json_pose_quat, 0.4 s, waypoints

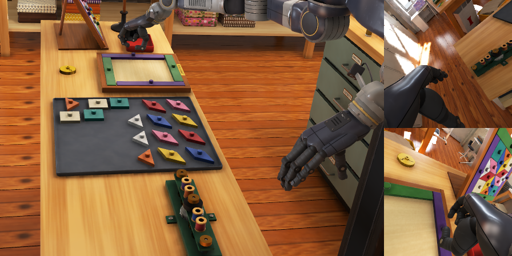R 503 -742 49, 5 -4 -100, 83 -56 7, 10, tips 18 29 106, 18 64 108, 6 44 69, -10 41 60, -22 39 55. L 335 346 252, 0 0 -100, -100 0 0, 96, tips 15 12 123, 21 -106 124, 4 -106 125, -13 -107 122, -28 -104 102. Base. Camera 812 1149 827, -25 -84 -49, -97 23 10
{"right": {"position": [0.503, -0.742, 0.049], "rotation": [0.032, 0.882, 0.470, 0.013], "gripper": 0.010, "thumb": [0.018, 0.029, 0.106], "index": [0.018, 0.064, 0.108], "middle": [0.006, 0.044, 0.069], "ring": [-0.010, 0.041, 0.060], "little": [-0.022, 0.039, 0.055]}, "left": {"position": [0.335, 0.346, 0.252], "rotation": [0.001, 0.707, -0.707, -0.001], "gripper": 0.096, "thumb": [0.015, 0.012, 0.123], "index": [0.021, -0.106, 0.124], "middle": [0.004, -0.106, 0.125], "ring": [-0.013, -0.107, 0.122], "little": [-0.028, -0.104, 0.102]}, "base": [0.000, 0.000, 0.000]}

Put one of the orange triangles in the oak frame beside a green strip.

{"right": {"position": [0.594, -0.610, 0.062], "rotation": [0.028, 0.892, 0.452, 0.012], "index": [0.018, 0.065, 0.107], "middle": [0.006, 0.044, 0.074], "ring": [-0.010, 0.041, 0.064], "little": [-0.021, 0.039, 0.059]}, "left": {"rotation": [0.001, 0.707, -0.707, 0.000]}}
